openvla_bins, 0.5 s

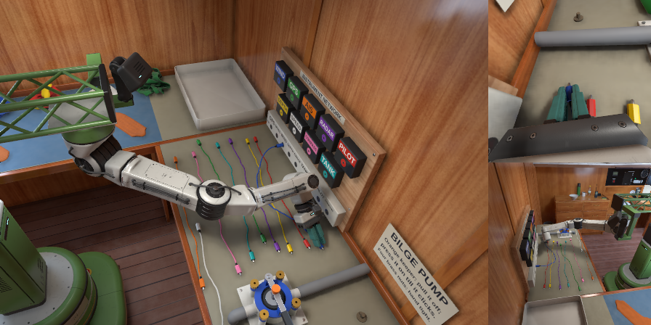R 265 280 1205, 38 92 6, -82 37 -43, 14. Base. Camera 1865, 5 -70 -71

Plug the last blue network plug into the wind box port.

111 50 105 130 105 104 0 128 128 128
